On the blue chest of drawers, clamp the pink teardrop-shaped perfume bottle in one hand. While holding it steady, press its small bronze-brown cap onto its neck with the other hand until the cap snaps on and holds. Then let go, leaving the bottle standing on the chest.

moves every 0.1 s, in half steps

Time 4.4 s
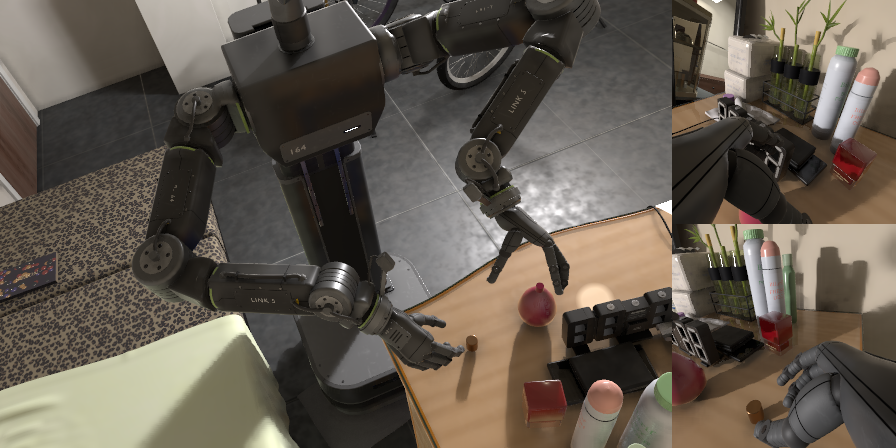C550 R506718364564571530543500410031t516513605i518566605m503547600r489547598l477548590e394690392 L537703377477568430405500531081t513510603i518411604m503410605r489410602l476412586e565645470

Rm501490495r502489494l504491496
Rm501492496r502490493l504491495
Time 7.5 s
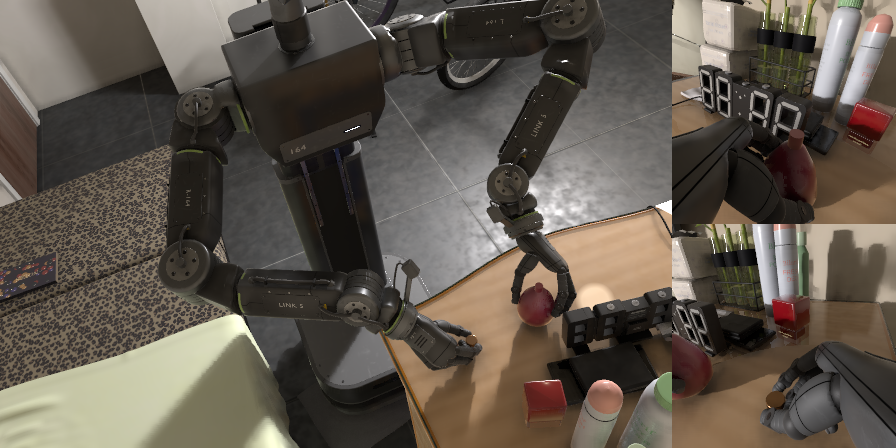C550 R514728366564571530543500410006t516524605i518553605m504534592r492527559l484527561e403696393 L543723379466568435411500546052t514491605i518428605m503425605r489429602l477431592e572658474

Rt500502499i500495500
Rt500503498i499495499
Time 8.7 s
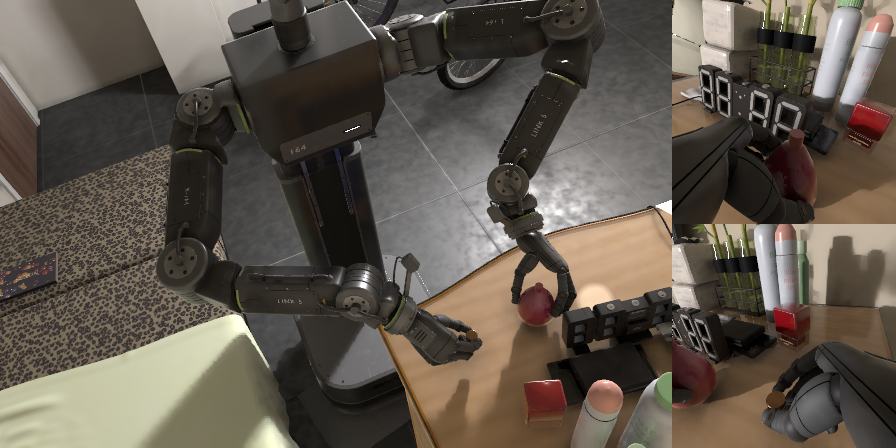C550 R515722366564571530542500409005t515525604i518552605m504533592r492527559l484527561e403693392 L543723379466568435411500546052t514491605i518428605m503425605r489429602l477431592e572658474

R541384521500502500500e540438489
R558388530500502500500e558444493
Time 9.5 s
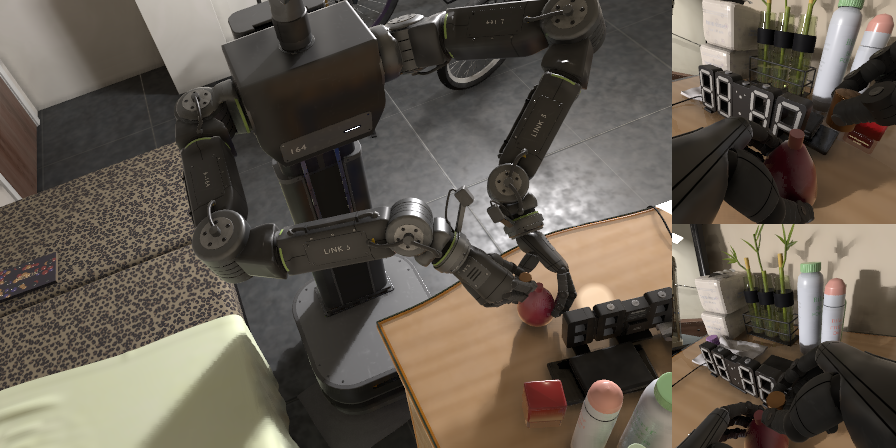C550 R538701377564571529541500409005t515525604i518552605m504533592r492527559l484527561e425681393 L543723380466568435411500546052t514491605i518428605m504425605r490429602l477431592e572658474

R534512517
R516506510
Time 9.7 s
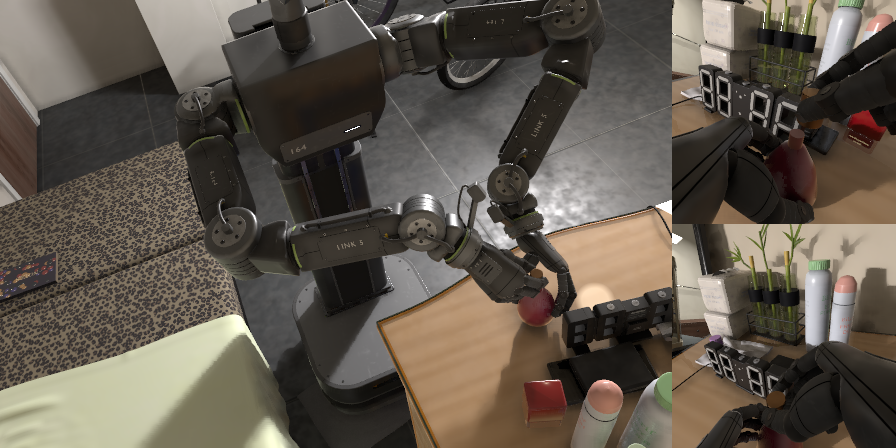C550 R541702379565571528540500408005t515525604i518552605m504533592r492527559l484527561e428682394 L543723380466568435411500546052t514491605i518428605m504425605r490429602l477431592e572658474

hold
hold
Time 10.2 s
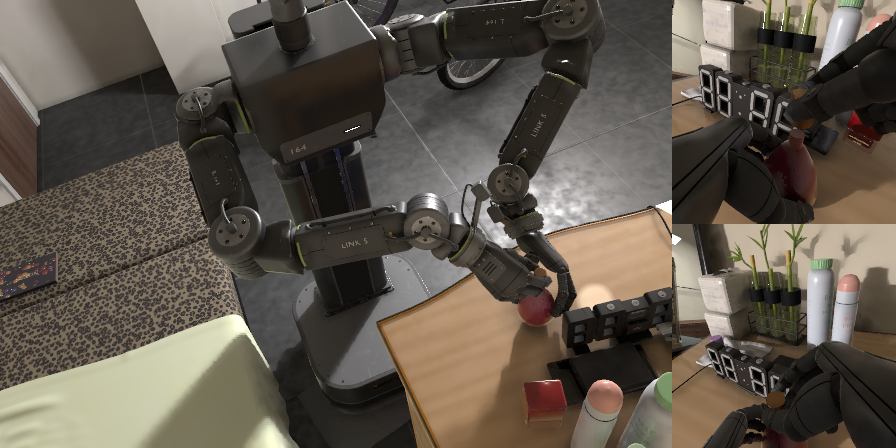C550 R542702379565571528539500408005t515525604i518552605m504533592r492527559l484527561e429682395 L543723380466568435411500546052t514491605i518428605m504425605r490429602l477431592e572658474

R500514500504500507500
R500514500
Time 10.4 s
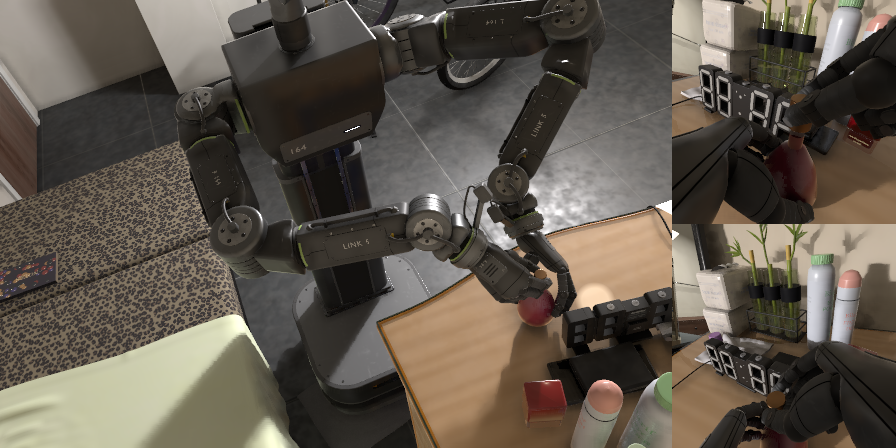C550 R543704379564572529539502408005t515525604i518552605m504533592r492527559l484527561e430682395 L543723380466568435411500546052t514491605i518428605m504425605r490429602l477431592e572658474

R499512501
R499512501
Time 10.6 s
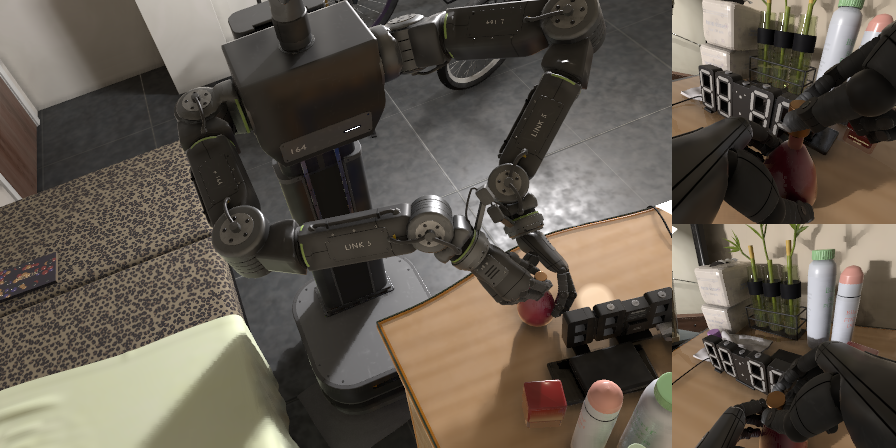C550 R543705379563572529539503408005t515525604i518552605m504533592r492527559l484527561e431682395 L543723380466568435411500546052t514491605i518428605m504425605r490429602l477431592e572658474

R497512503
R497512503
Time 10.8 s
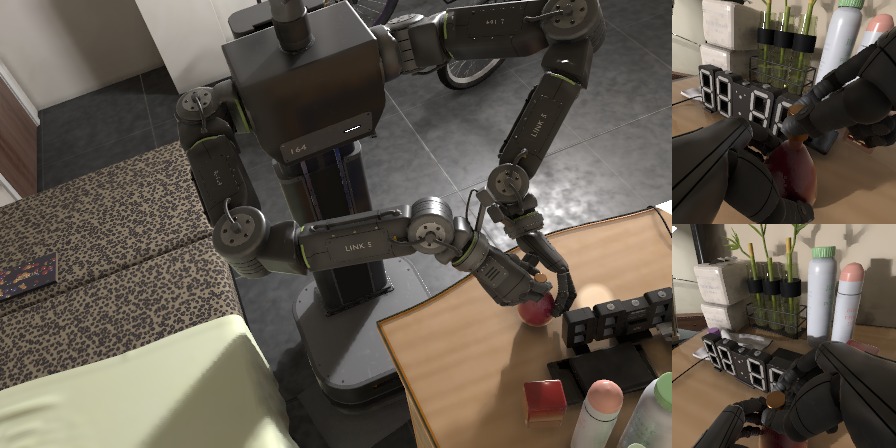C550 R543706379563572529539503408005t515525604i518552605m504533592r492527559l484527561e431683395 L543723380466568435411500546052t514491605i518428605m504425605r490429602l477431592e572658474

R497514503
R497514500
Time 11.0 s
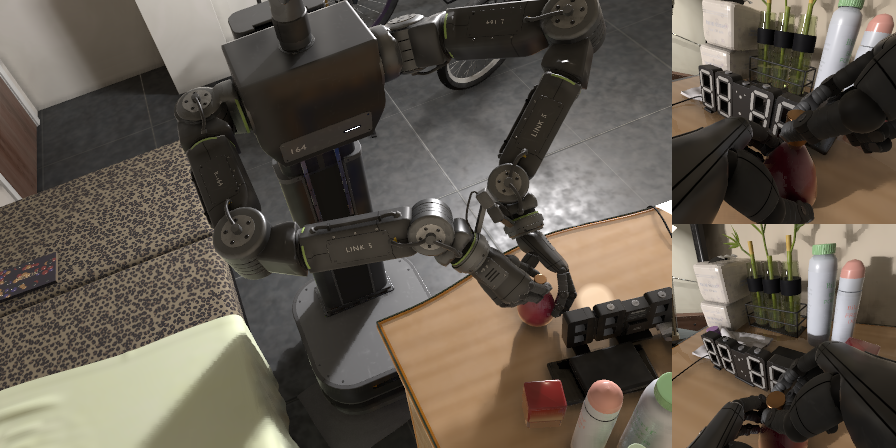C550 R543707379563572529539503408005t515525604i518552605m504533592r492527559l484527561e431684395 L543723380466568435411500546052t514491605i518428605m504425605r490429602l477431592e572658474

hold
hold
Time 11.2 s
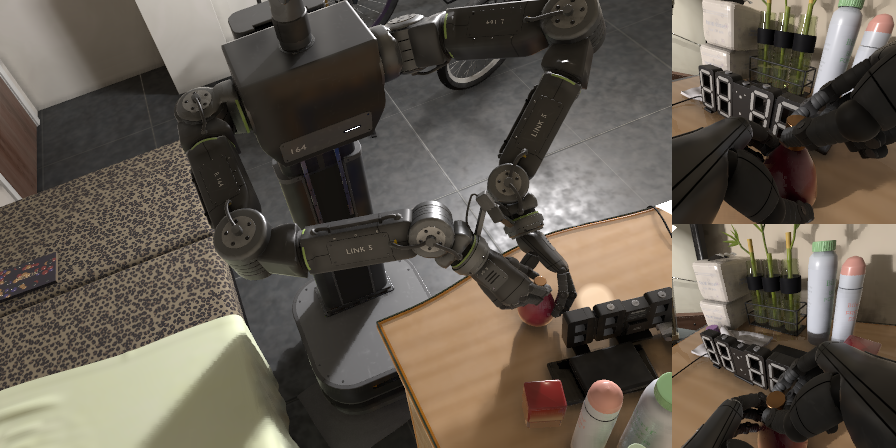C550 R543708379563572529539503408005t515525604i518552605m504533591r492527559l484527561e431684395 L543723380466568435411500546052t514491605i518428605m504425605r490429602l477431592e572658474

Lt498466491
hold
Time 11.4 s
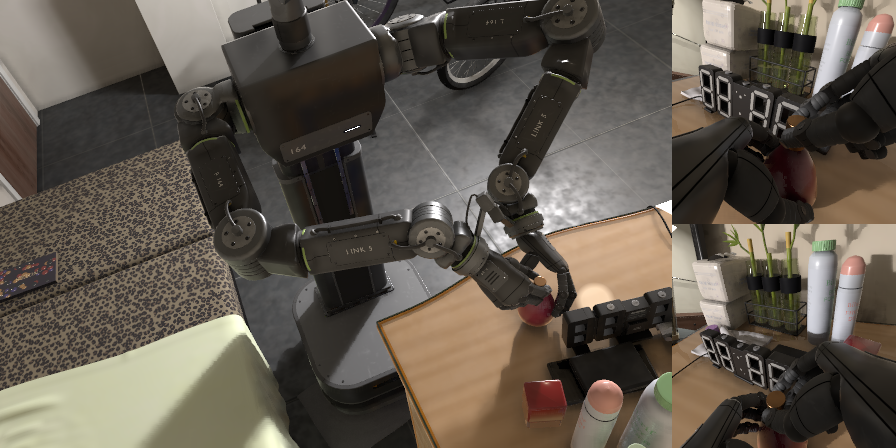C550 R543708379563572529539503408005t515525604i518552605m504533591r492527559l484527561e431684395 L543723380466568435411500546052t513491605i518428605m504425605r490429602l477431592e572658474

hold
Rt503488500i500507500m500501501
Rt505483499i499506499m500501502
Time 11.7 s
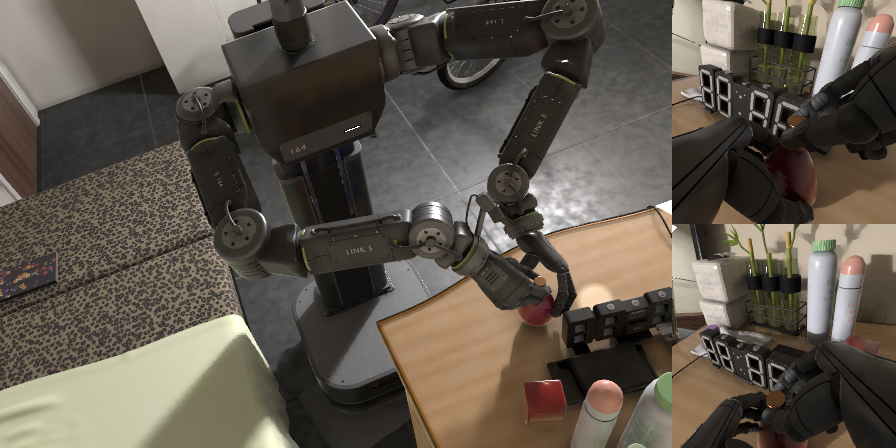C550 R543708379563572529539503408007t516523604i518553605m504533592r492527559l484527561e431684395 L543723379466568435411500546052t513491605i518428605m504425605r490429602l477431592e572658474

Rt506484499i499506499m500502502
Rt500494500i500508500m500501501
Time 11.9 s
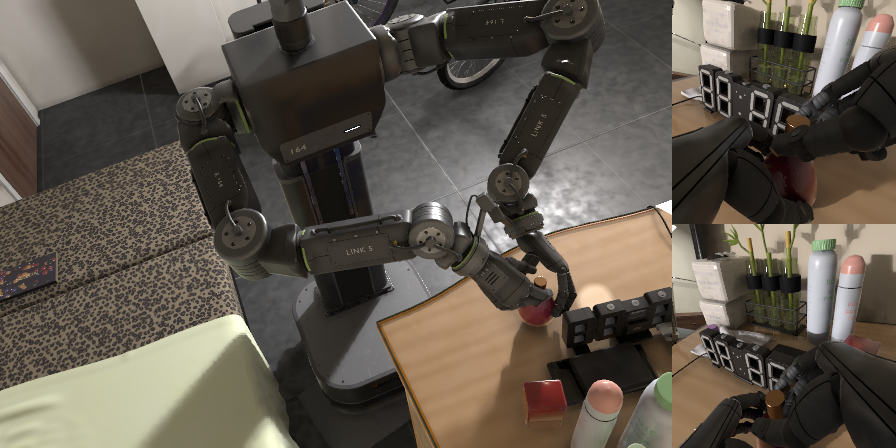C550 R543708379563572529539503408022t520511604i517557604m504534592r492527559l484527561e431685395 L543723379466568435411500546052t513491605i518428605m504425605r490429602l477431592e572658474

Rt497503501
Rt497506501i501504501
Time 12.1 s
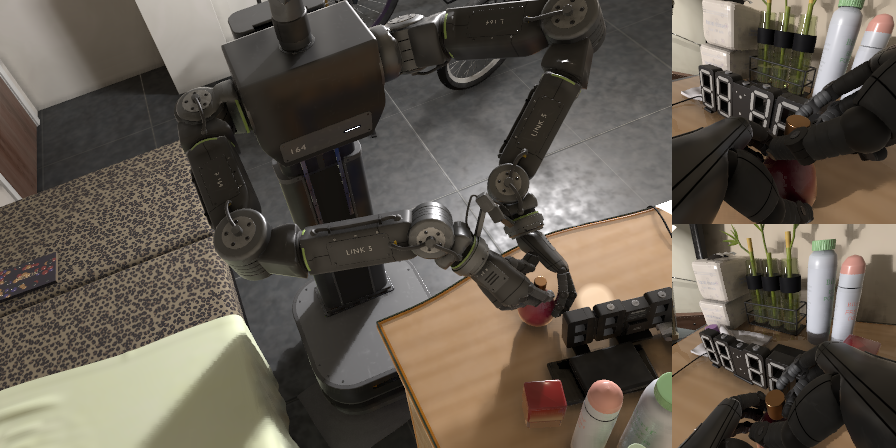C550 R543708379563572529539503408025t519509604i517561604m504534592r492527559l484527561e430684395 L543723379466568435411500546052t513491605i518428605m504425605r490429602l477431592e572658474

Rt498505500m500501500
Rt499503500i500499500
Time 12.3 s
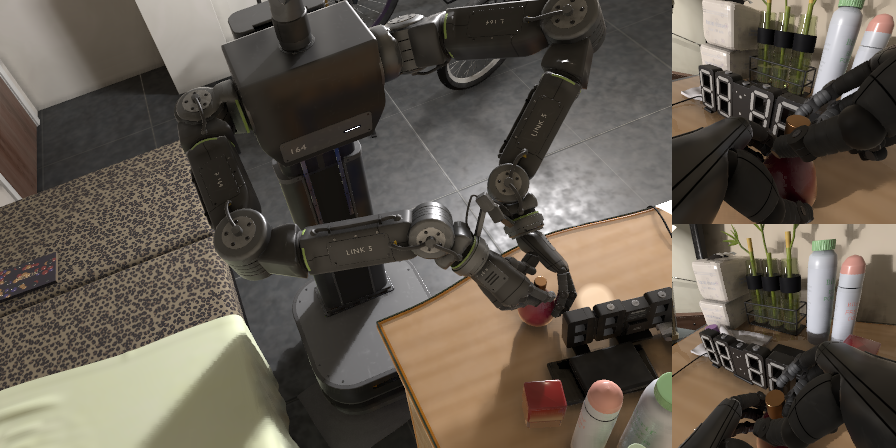C550 R543708379563572529539503408022t517514605i518563605m504534592r492527559l484527561e430684395 L543723379466568435411500546052t513491605i518428605m504425605r490429602l477431592e572658474

hold
Rm500499500
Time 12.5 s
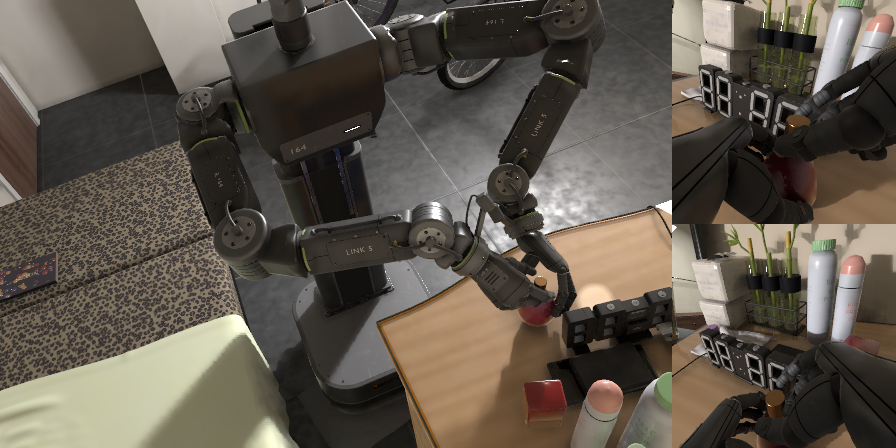C550 R543708379563572529539503408020t517515604i518563605m504534592r492527559l484527561e431684395 L543723379466568435411500546052t513491605i518428605m504425605r490429602l477431592e572658474

hold
hold
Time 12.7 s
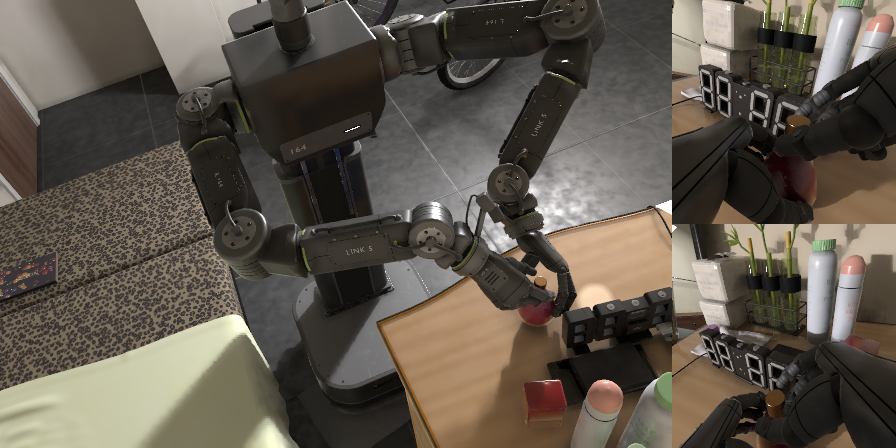C550 R543708379563572529539503408019t517516605i517563605m504533592r492527559l484527561e431684395 L543723379466568435411500546052t513491605i518428605m504425605r490429602l477431592e572658474

R497490503499500499500
R496482501
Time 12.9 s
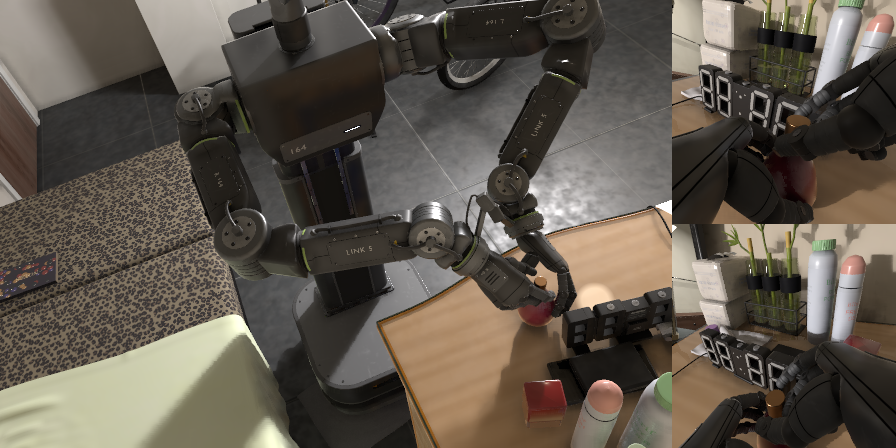C550 R543708379563572529539503408019t517516605i517563605m504533592r492527559l484527561e431684395 L543723379466568435411500546052t513491605i518428605m504425605r490429602l477431592e572658474

R496474501499500496500e497486497
R499472501
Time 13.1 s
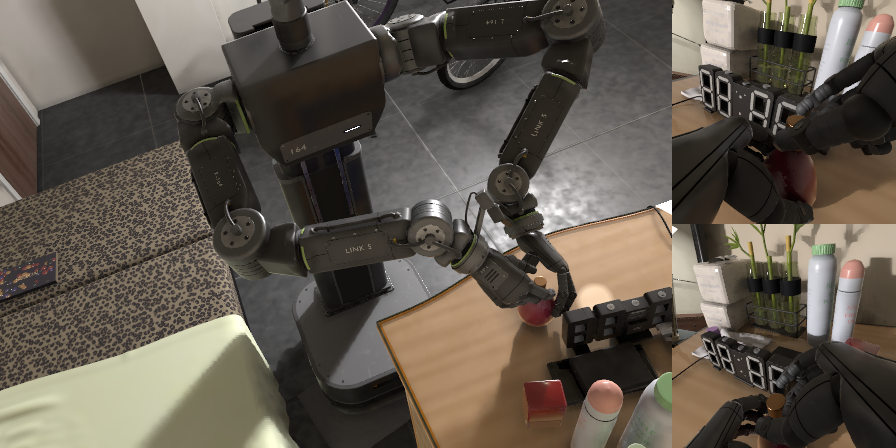C550 R543706379563572529539502408019t517516605i517563605m504533592r492527559l484527561e430684395 L543723380466568435411500546052t513491605i518428605m504425605r490429602l477431592e572658474

R508478506499500496500
R516486510t499500500i500501500
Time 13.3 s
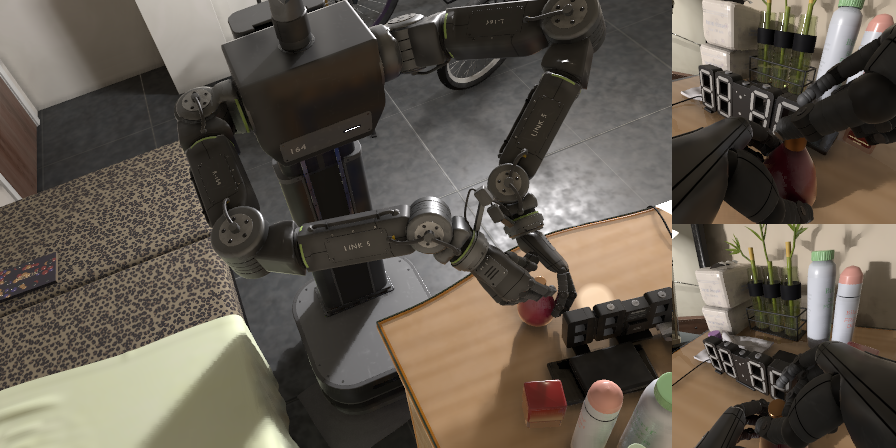C550 R543704379564571529539502408019t517516605i517563605m504533592r492527559l484527561e430682395 L543723379466568435411500546052t513491605i518428605m504425605r490429602l477431592e572658474

R520496511497500497500
R516504510
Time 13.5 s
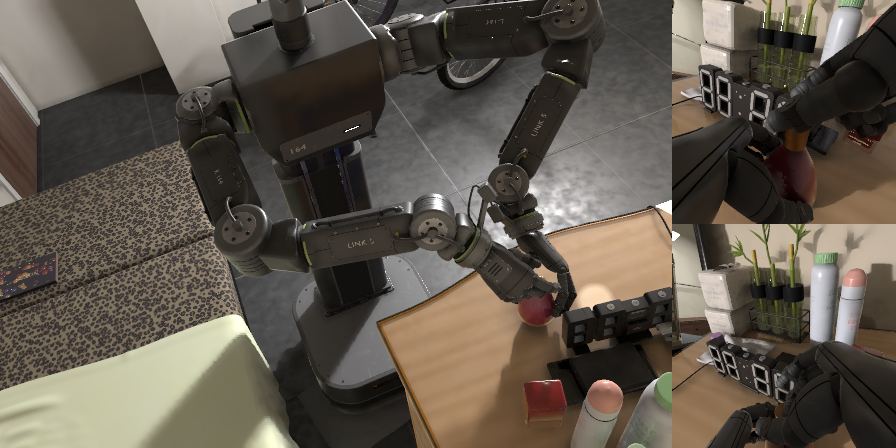C550 R544704379564571529539501408020t516516605i517563605m504533592r492527559l484527561e432682396 L543723379466568435411500546052t513491605i518428605m504425605r490429602l477431592e572658474

R508510506t500499500
R503514503
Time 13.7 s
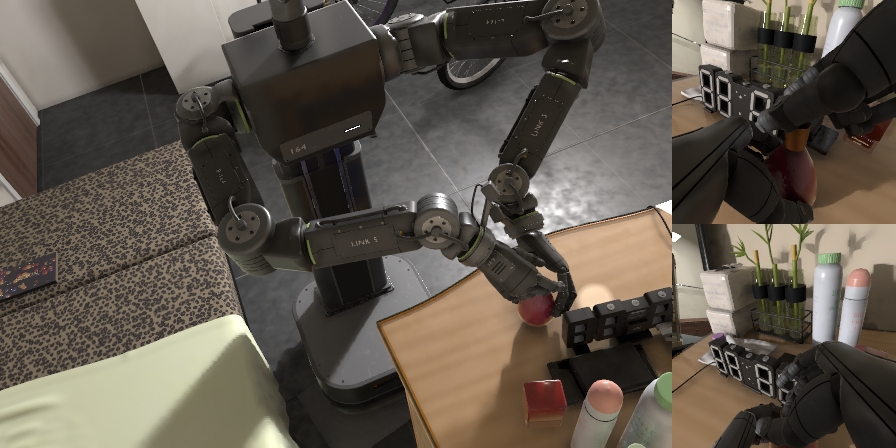C550 R546704380565571528540500408020t516516605i517563605m504533592r492527559l484527561e433683396 L543723380466568435411500546052t513491605i518428605m504425605r490429602l477431592e572658474

R500512503
R497512503m500501500
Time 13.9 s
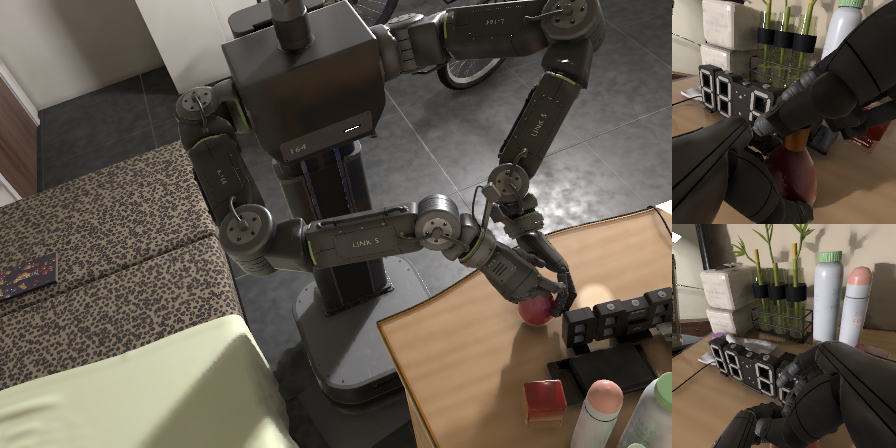C550 R546705380565571528539500408020t516515605i517563605m504532591r492527559l484527561e433683396 L543723380466568435411500546052t513491605i518428605m504425605r490429602l477431592e572658474

R497512503m500502501
Rm500503503
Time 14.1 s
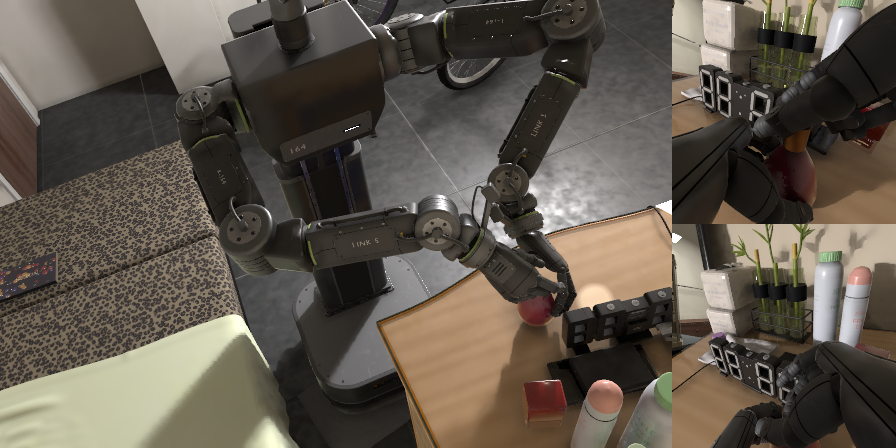C550 R546706380565571528540500408020t516515605i517563605m504533591r492527559l484527561e433683396 L543723380466568435411500546052t513491605i518428605m504425605r490429602l477431592e572658474

R499500501m500504504
R497488500m500504505
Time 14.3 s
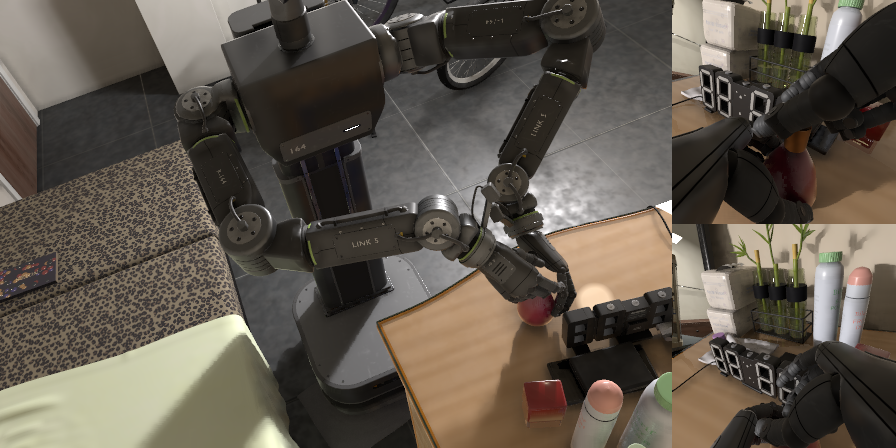C550 R546705380565571528540500408021t516515605i517563605m505533591r492527559l484527561e433683396 L543723380466568435411500546052t513491605i518428605m504425605r490429602l477431592e572658474

R489472497
R479454493m500503504
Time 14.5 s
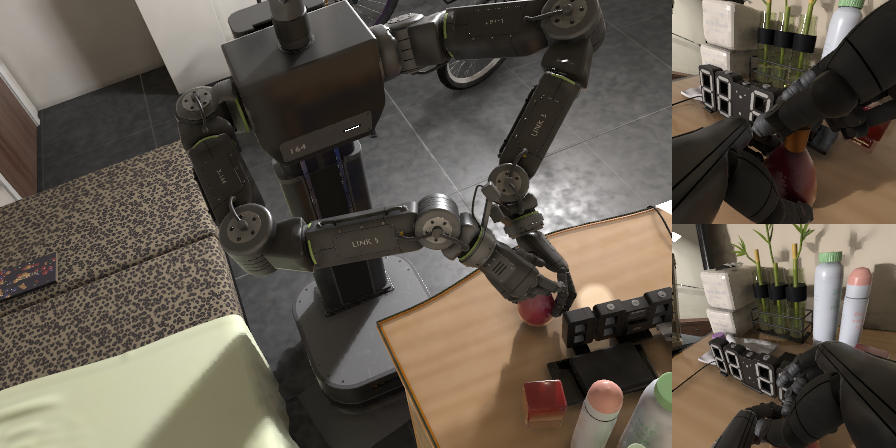C550 R546705380565571528539500408022t516514605i517563605m504535594r492527559l484527561e433683396 L543723380466568435411500546052t513491605i518428605m504425605r490429602l477431592e572658474

R469448489m500499499
R463452489m500497497e470472487
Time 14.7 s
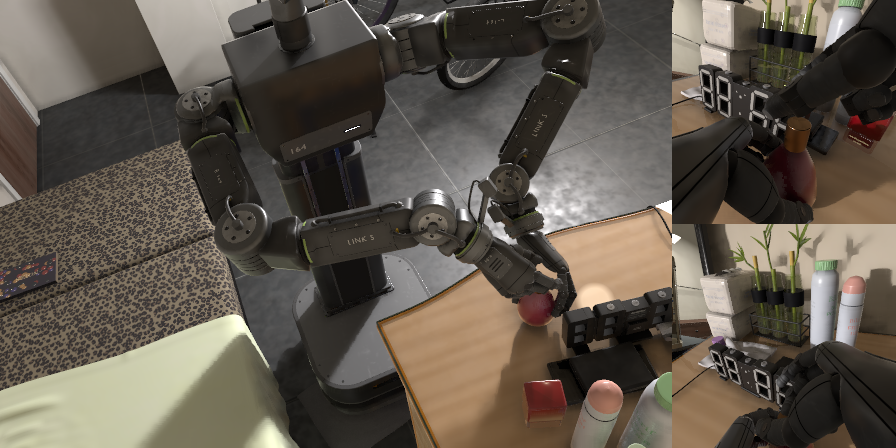C550 R544700379565571528539500408023t516515605i517564605m504536595r492527559l484527561e431681395 L543723380465568435411500547052t513491605i518428605m504425605r490429602l477431592e572658474

R470466490 Lt500466491i498519497
hold
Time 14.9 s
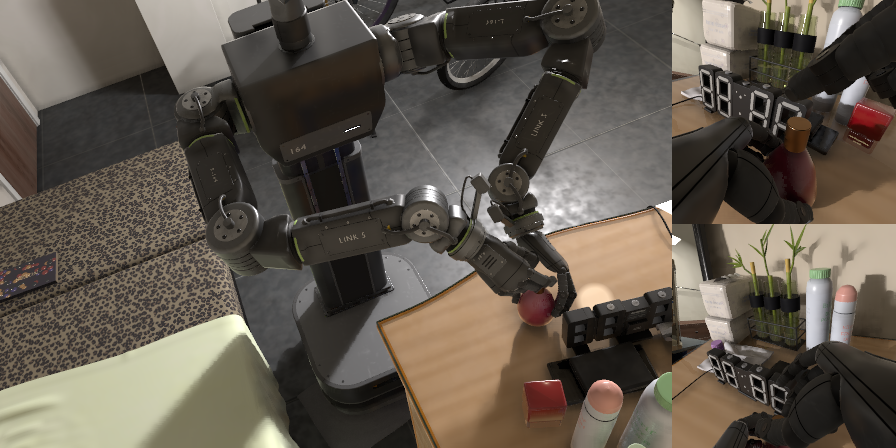C550 R542697378565571528539500408021t516515605i517564605m504534593r492527559l484527561e429679394 L543723380466568435411500546052t513491605i518428605m504425605r490429602l477431592e572658474

hold
hold
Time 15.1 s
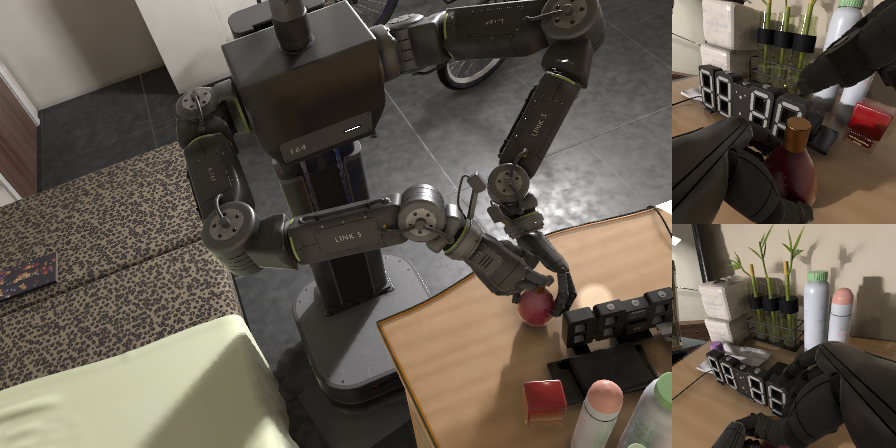C550 R541696378565571528539500408021t516515605i517564605m504534593r492527559l484527561e428678394 L543723380466568435411500546052t513491605i517428605m503425605r490429602l477431592e572658474

hold
R490492499t497502500i500499501m499515509r499503517l500505513 Lt500474495i499515499m501509499r501504500
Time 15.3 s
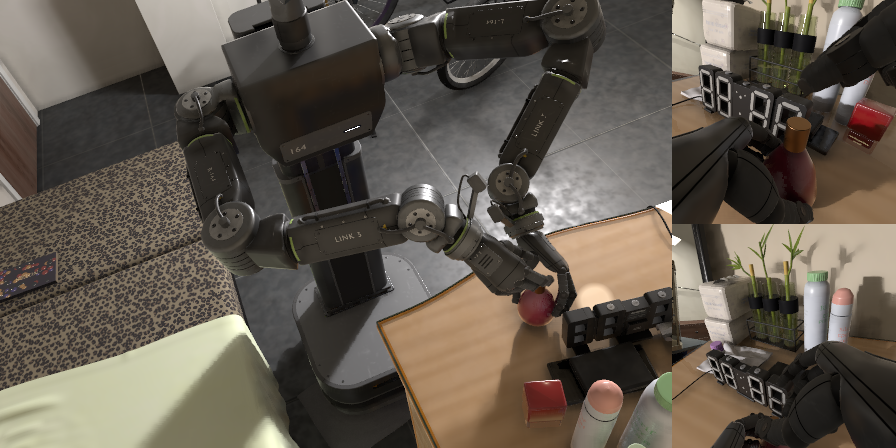C550 R541696378565571528539500408021t516515605i517564605m504534593r492527560l484527562e428678394 L543723380466568435411500546052t513491605i517428605m503425605r490429602l477431592e572658474

R484482496t497496500i500504501m499534513r497536542l494531530 Lt500491499i500505500m500503500r500501500
R475472491t497490500i500510500m499537510r497546539l494539529 L499500501t500501500i500499500m500499500r500499500
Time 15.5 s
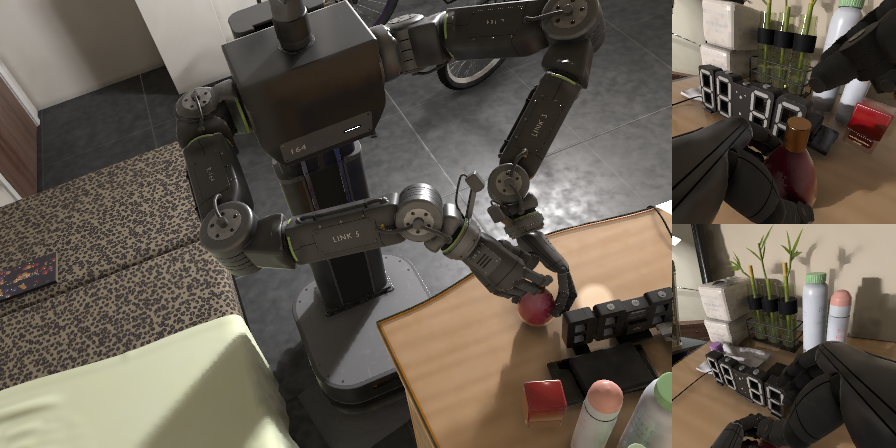C550 R540695377565571528539500408034t514513605i517566606m503556604r491542592l479543586e427678394 L543723380466568435411500546054t513493604i518428605m503425605r490428602l477431592e572658474

R466462489t499485500i500515500m500526505r498543522l495544513 L499496504t500501500i500499500r500498500l500498500
R462456487t499483500i500517500m500519501r500530504l496532497 L501488510t499501500i500498500m500498500r500498500
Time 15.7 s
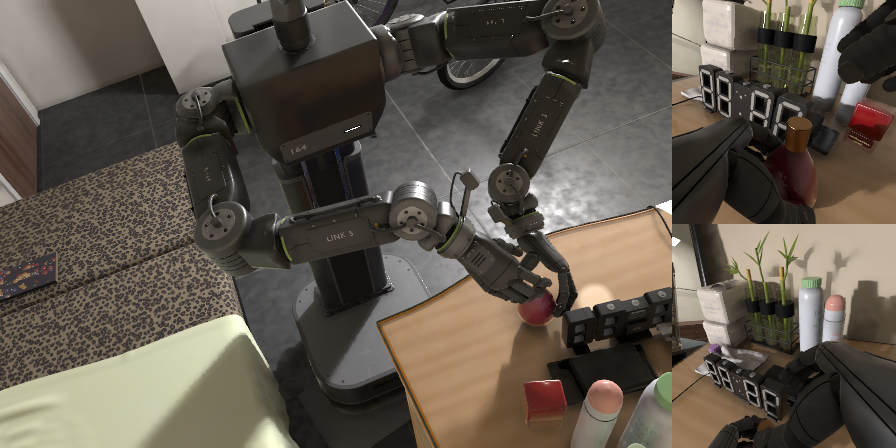C550 R537692376565571528539500408058t513504605i518576606m503573606r489571602l476572593e426677393 L543723380466568435411500547057t514494604i518427605m503424605r490427602l477430592e572658474

R462452487t500484499i500516499m500519500r500522500l500518494 L507478521t499501500i500498500m500497500r500497500
R463452489t500489498l501510495 L515458535t500505500i500495500m500494500r500494500l500496500
